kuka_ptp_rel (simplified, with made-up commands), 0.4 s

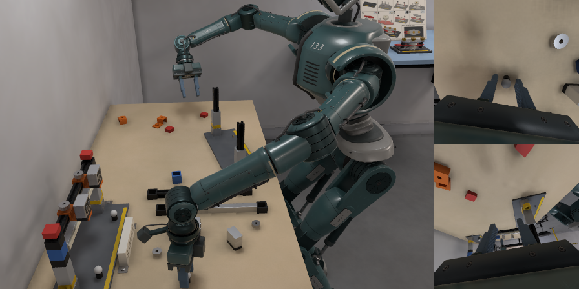R joints 99 54 -117 75 -37 73 82, 497 -268 139, -13 64 -76, -98 -21 0, 44. L joints 87 54 -118 51 -71 66 -20, 517 524 22, 0 0 -100, -22 -97 0, 37. Torso joints 350. Base. Camera 477 1141 734, -5 -86 -51, -100 6 -1

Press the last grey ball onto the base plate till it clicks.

L: PTP_REL {A1 0.16, A2 0.36, A3 -0.13, A4 0.79, A5 -0.44, A6 -0.61, A7 0.51}
L: GRIP(0.0)
